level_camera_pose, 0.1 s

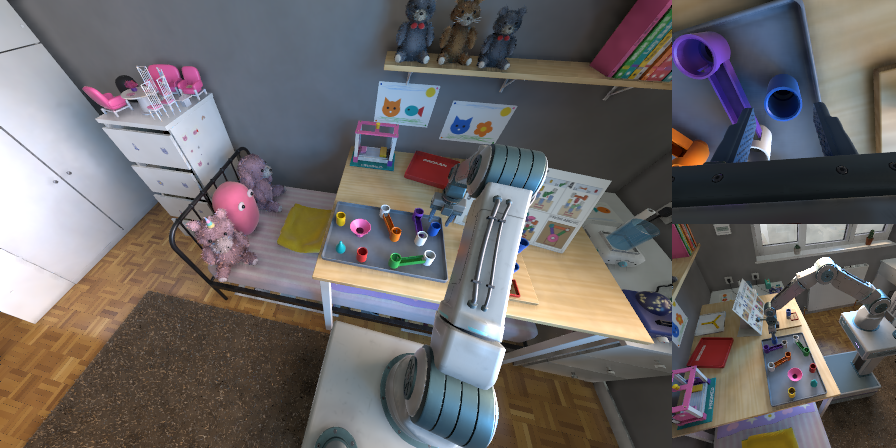R 413 689 579, 0 100 -1, 93 -1 -38, 54. Base. Camera 783, 0 78 63, 100 0 0
R603672395500600499593499462054 B500500500

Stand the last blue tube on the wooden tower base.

R603677395500600499593499462054
